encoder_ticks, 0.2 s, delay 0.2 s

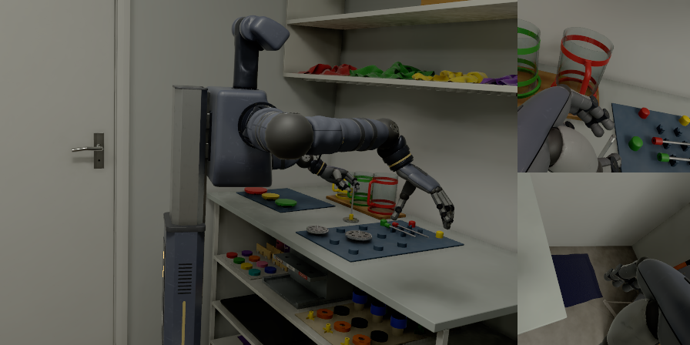R joints 69 101 -67 133 -120 73 -112, 400 -440 240, 0 0 -100, 87 -50 0, 96, tips 15 -12 123, 21 106 124, 4 106 125, -13 107 122, -28 104 102. L joints 0 51 1 97 71 -34 45, 574 376 129, 41 -71 -57, -87 -50 0, 27, tips 15 -25 124, 24 -68 125, 6 -67 125, -10 -40 66, -21 -39 60. Torso joints 719. Base. Camera -263 -1557 565, 23 96 -19, 97 -22 5
2830,3197,1280,3563,684,2877,778,96,15,-12,123,21,106,124,4,106,125,-13,107,122,-28,104,102,2047,2634,2054,3156,2856,1659,2565,27,15,-25,124,24,-68,125,6,-67,125,-10,-40,66,-21,-39,60,719,0,0,2048

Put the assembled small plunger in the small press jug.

2830,3198,1280,3563,684,2877,778,96,15,-12,123,21,106,124,4,106,125,-13,107,122,-28,104,102,2048,2632,2054,3158,2852,1657,2568,27,15,-25,124,24,-68,125,6,-67,125,-10,-40,66,-21,-39,60,719,0,0,2048
